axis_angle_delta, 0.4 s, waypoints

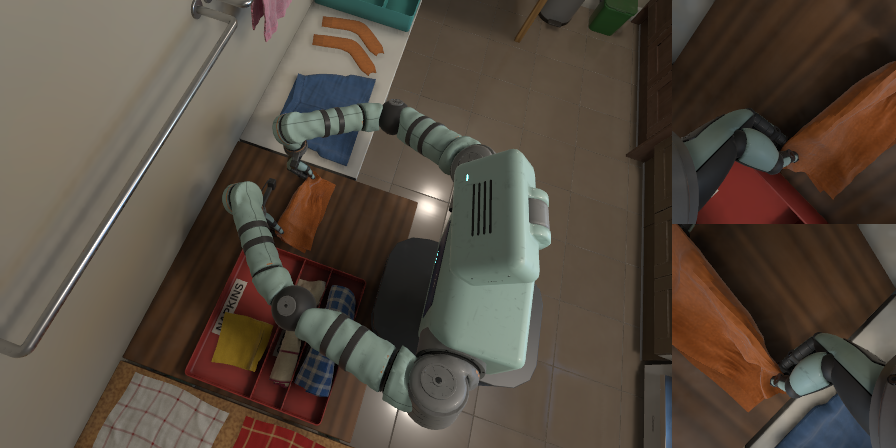R 480 -245 33, -73 0 -68, 68 0 -73, 0, tips 13 33 103, 18 41 105, 3 43 106. L 505 -49 33, -76 0 -65, -65 0 76, 0, tips 14 -32 104, 18 -42 105, 4 -41 104. Base. Camera 315 278 1024, 4 -38 -92, -95 -31 8

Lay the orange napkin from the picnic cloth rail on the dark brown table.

right position: 0.3 0.1 -0.3; rotation: 0.03 1.00 -0.02 0.5; gripper: 0.0; thumb: 0.5 3.4 -2.1; index: -0.4 -2.4 -1.5; middle: 0.1 -1.4 -0.8
left position: 0.2 0.0 -0.3; rotation: 0.11 0.98 -0.19 0.1; gripper: 0.0; thumb: 0.4 -3.4 -2.0; index: -0.3 2.5 -1.5; middle: 0.0 1.1 -0.7
base: 0.0 0.0 0.0
